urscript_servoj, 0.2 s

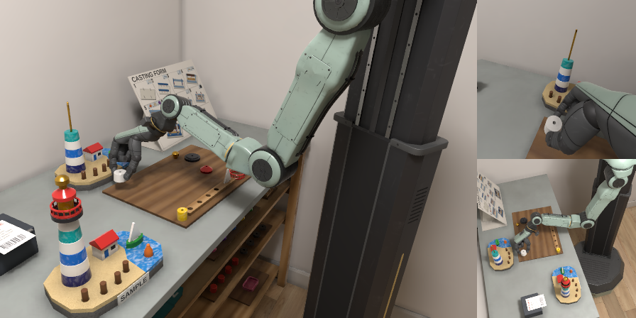R joints 70 13 93 24 -70 2, 392 -506 71, 37 17 -91, 42 -91 1, 17, tips 19 30 148, 21 79 150, 8 52 80, -14 49 72. Torso joints 702. Base. Camera 692 549 634, -51 -74 -43, -84 54 6
servoj([1.2243, 0.2331, 1.6317, 0.4110, -1.2240, 0.0391])
rq_move(218)
set_thumb([0.019, 0.030, 0.148])
set_index([0.021, 0.079, 0.150])
set_middle([0.008, 0.052, 0.080])
set_ring([-0.014, 0.049, 0.072])
set_torso([0.702])
set_base([0.000, 0.000, 0.0000])

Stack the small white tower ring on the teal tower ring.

servoj([1.2174, 0.2914, 1.6804, 0.3954, -1.3238, 0.0880])
rq_move(251)
set_thumb([0.021, 0.048, 0.144])
set_index([0.023, 0.061, 0.144])
set_middle([0.008, 0.052, 0.077])
set_ring([-0.014, 0.050, 0.069])
set_base([0.000, 0.000, -0.0002])
